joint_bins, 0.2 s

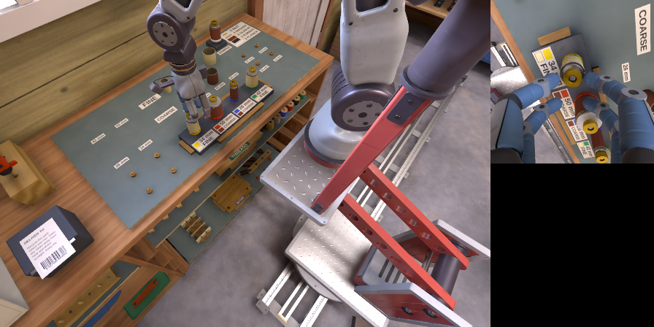R joints -29 17 128 0 35 48, 642 195 936, 0 0 -100, 95 -32 0, 29, tips 19 -23 147, 18 22 146, -18 22 147, -18 -22 147. Torso joints 402. Base. Camera 237 460 1444, 31 -38 -87, -77 -64 1

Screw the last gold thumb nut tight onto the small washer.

130 130 124 128 130 43 58 128 128 128 128 128 128 128 128 128 128 128 128 128 128 128 128
